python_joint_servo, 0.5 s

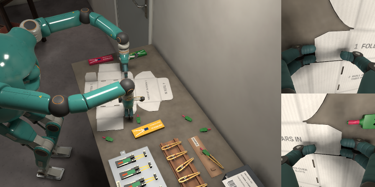R joints 107 32 -69 46 94 -83 115, 655 -60 1, -4 20 -98, 18 -96 -21, 46, tips 0 -32 130, 12 31 130, -12 31 130. L joints 99 66 -74 82 -81 73 -41, 600 227 1, 5 -20 -98, 20 -96 21, 46, tips 0 32 129, 12 -31 130, -12 -31 130. Torso joints 381. Base. Camera 805 -866 986, -7 69 -72, 100 9 -1
right.servo_j([1.866, 0.564, -1.210, 0.804, 1.648, -1.446, 2.002])
right.gripper.move(0.046)
right.move_thumb(0.000, -0.032, 0.130)
right.move_index(0.012, 0.031, 0.130)
right.move_middle(-0.012, 0.031, 0.130)
left.servo_j([1.731, 1.148, -1.287, 1.430, -1.422, 1.279, -0.717])
left.gripper.move(0.046)
left.move_thumb(0.000, 0.032, 0.129)
left.move_index(0.012, -0.031, 0.130)
left.move_middle(-0.012, -0.031, 0.130)
torso.move(0.381)
base.move(0.000, 0.000, 0.000)

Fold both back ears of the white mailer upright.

right.servo_j([1.892, 0.557, -1.199, 0.821, 1.648, -1.470, 2.033])
right.gripper.move(0.036)
right.move_thumb(0.000, -0.032, 0.129)
right.move_index(0.012, 0.031, 0.131)
right.move_middle(-0.012, 0.030, 0.131)
left.servo_j([1.760, 1.132, -1.278, 1.432, -1.416, 1.304, -0.693])
left.gripper.move(0.037)
left.move_thumb(0.000, 0.032, 0.130)
left.move_index(0.012, -0.030, 0.131)
left.move_middle(-0.012, -0.030, 0.131)
